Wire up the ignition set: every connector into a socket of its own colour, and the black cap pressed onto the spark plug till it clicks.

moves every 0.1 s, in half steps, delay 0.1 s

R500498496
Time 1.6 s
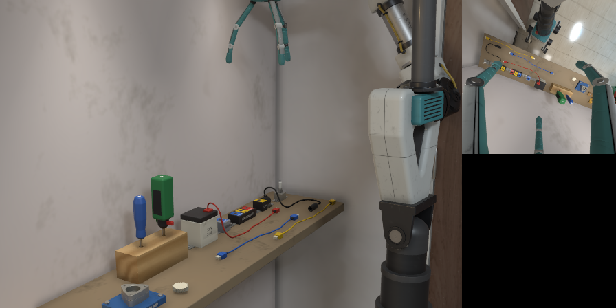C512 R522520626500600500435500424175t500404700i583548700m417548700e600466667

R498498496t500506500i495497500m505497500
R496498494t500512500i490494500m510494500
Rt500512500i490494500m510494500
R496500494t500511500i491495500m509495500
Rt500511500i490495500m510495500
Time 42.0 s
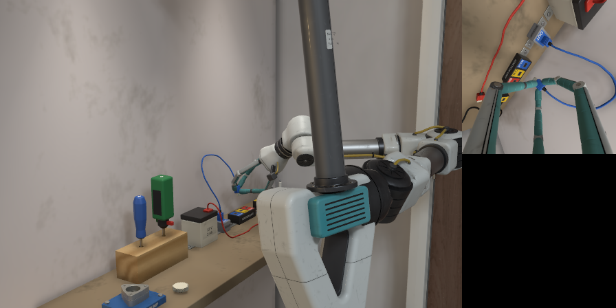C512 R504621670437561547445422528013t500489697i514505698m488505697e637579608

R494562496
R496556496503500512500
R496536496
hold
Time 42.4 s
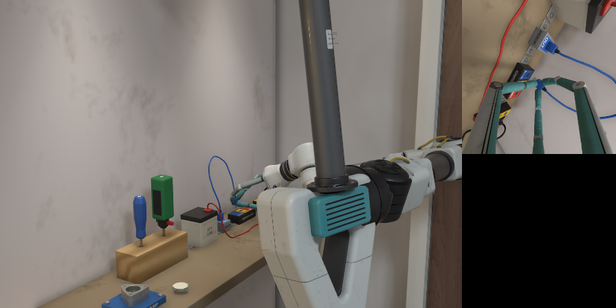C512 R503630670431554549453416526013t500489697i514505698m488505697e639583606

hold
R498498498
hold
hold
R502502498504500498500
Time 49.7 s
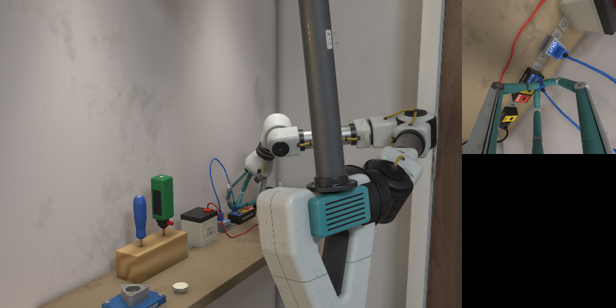C512 R502632671466590526423457547012t500496694i514508697m484504698e613562621

R488476503472504466500
R486476503472504466500
R484476505472502466500t500495502i501501500m500502500
R488480503478502472500t500490504i503501501m500504501
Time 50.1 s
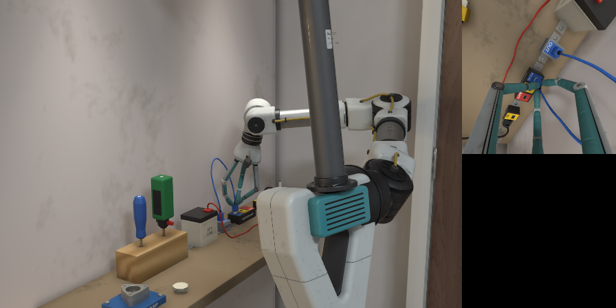C512 R501629671482597513418477553011t500496694i512508697m484504698e596554624

R492486499t500489504i504502501m499504501
Rt500492503i503501502m499503501
Rt500495502i502501501
R502498498500500500500t500501502i498498501m504499501
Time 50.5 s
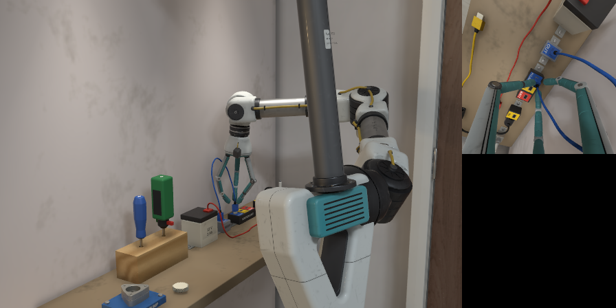C512 R501628671491599506417490555023t500483698i516510699m483509699e589552625

R500498498i496498500
Rt500505500i496498500m505498500
Rt500506499i496498500m505497499
Rt500506499i496498500m505497499
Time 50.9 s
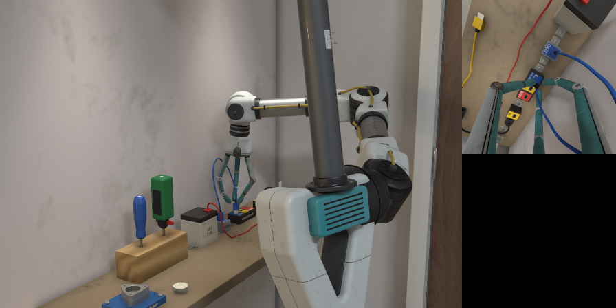C512 R501628671491599505417490555015t500486700i512507699m488507700e589552625

Rt500505500i496498500m505497500
Rt500504500i496497500m504498500
Rt500504500i496497500m504498500
Rt500505500i496497500m504498500
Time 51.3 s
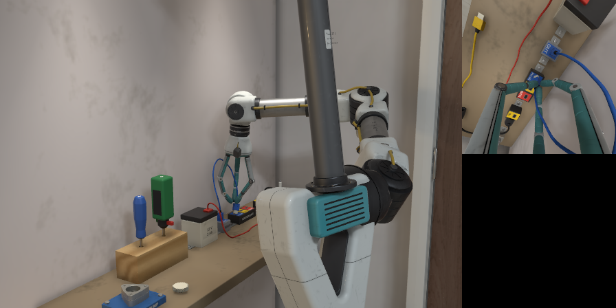C512 R501628671491599505417490555002t500493699i507504699m494504699e589552625

Ri496498500m504497500
R500502496t500505500i495497500m505497500
R502508494t500506499i494497499m506496499
R504516494t500507499i493496499m507495499
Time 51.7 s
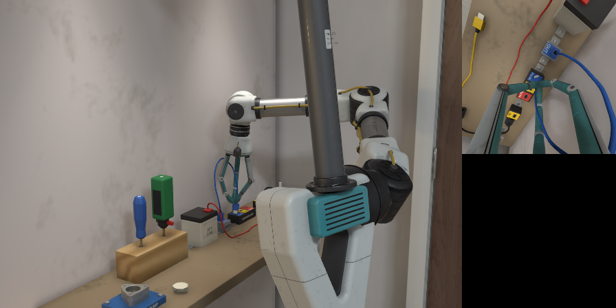C512 R501628671491599505417490555000t500495700i506504701m495504701e590552625

R504518494t500506498i493495497m508495497
R504524494t500510496i487491494m513490494
R503528492m514489494e502510502
R503534492m514489494e498510504
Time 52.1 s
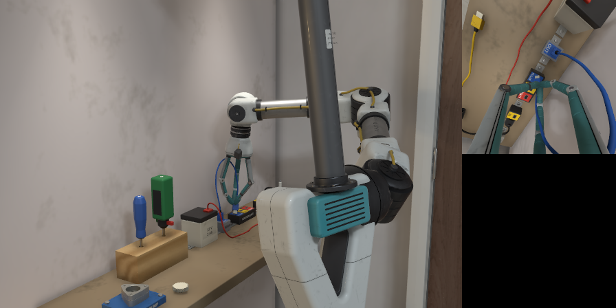C512 R501629671491599506417489555000t500498700i504505701m495505701e590553625

R502526494
R502514496t500510496i487490494m512492494
Rt500511496i486490493m514491493
Rt500512495i484489492m516489492
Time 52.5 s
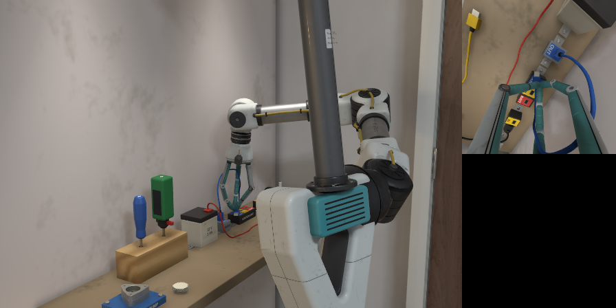C512 R501633671491599506417489555000t500498699i504505701m496504701e590554625

Rt500512495i483487491m518488491
Rt500513495i481487491m519487491
Rt500515495i480486490m521486490
Rt500516494i479485489m522485489
R498502496i477484488m523485488
R498496494t500518493i476484487m525484487
R505486490t500519492i475483486m526483486
R515476487t500520491i474482485m527482485
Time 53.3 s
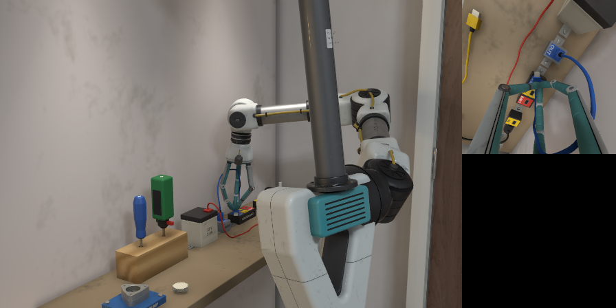C512 R501633670491599505417490555000t500498699i504505701m496504701e590554625

R533470486t500521491i472482485m528482484
R549474486t500522490i471481484m530481483
R559482488t500523490i470480483m531481483
R565486489t500524489i469480482m532480481
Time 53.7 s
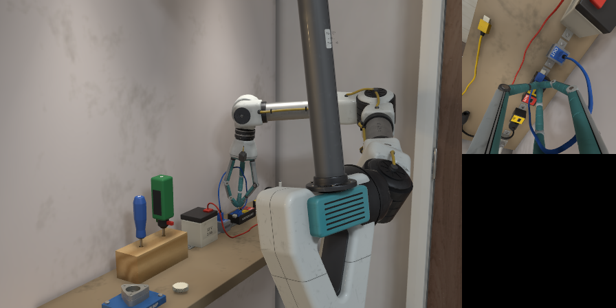C512 R507629669491599506417489555000t500498699i504505701m496504701e598554624

R565488493t500525488i468479481m533479480e559510484
R565490495t500526488i466478480m535479480e555510484
R566492497t500527487i465477479m536478478
R564492497t500528487i464477478m537477477
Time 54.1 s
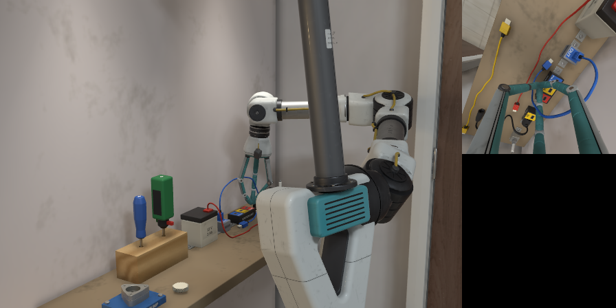C512 R518628668491599506417489555000t500498699i503505701m496504701e608555621

R560492498
R552494498
R534496499
R516496497
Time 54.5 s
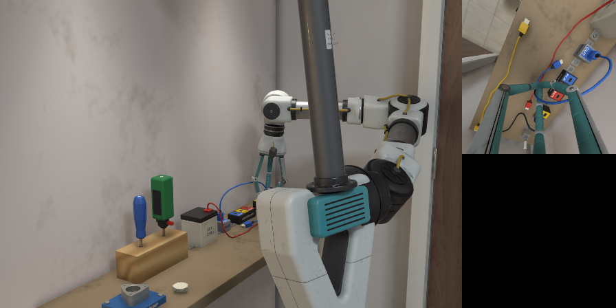C512 R527627668491599506417489555000t500499699i503505700m496504701e615558619

hold
hold
hold
hold
